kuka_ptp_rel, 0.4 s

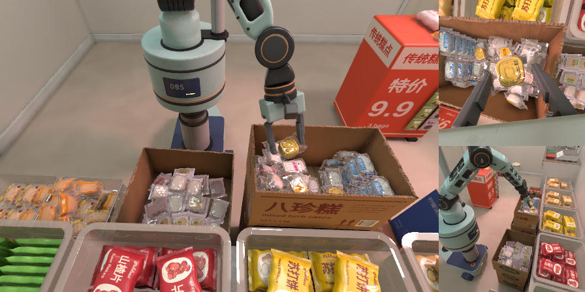R joints -6 41 33 106 116 -20 68, 571 333 907, 38 25 -89, 32 -94 -13, 61. Torso joints 116. Camera 936 187 1338, -64 -3 -77, -4 100 -1

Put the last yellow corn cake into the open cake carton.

PTP_REL {A1 -0.63, A2 0.34, A3 -0.02, A4 -0.57, A5 -0.14, A6 -0.34, A7 0.28}
GRIP(60.3)
